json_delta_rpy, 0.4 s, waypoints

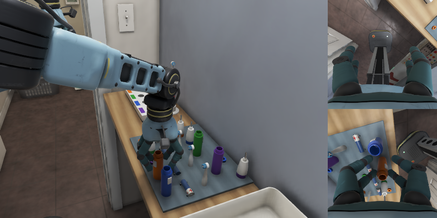R 213 -496 83, -1 0 -100, -68 73 0, 38, tips 19 -27 131, 19 27 131, -19 19 130, -19 -19 130. L 283 -35 278, 0 0 -100, 0 -100 0, 112, tips 19 66 131, 19 -66 131, -19 -66 131, -19 66 131. Base. Camera -175 -763 494, 73 48 -48, 56 -83 2

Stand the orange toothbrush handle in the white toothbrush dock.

{"right": {"position": {"x": 15.4, "y": 5.0, "z": 43.1}, "rotation": {"roll": 0.1, "pitch": 0.1, "yaw": -2.0}, "thumb": {"thumb_x": 0.0, "thumb_y": 0.2, "thumb_z": 0.1}, "index": {"index_x": 0.0, "index_y": 0.9, "index_z": 0.6}, "middle": {"middle_x": 0.0, "middle_y": -7.6, "middle_z": -2.6}, "ring": {"ring_x": 0.0, "ring_y": 7.6, "ring_z": -2.7}}, "left": {"position": {"x": -0.1, "y": 0.1, "z": 0.0}, "rotation": {"roll": -0.1, "pitch": 0.0, "yaw": 0.0}}, "base": {"forward": 0.1, "left": 0.2, "turn_left": 0.0}}
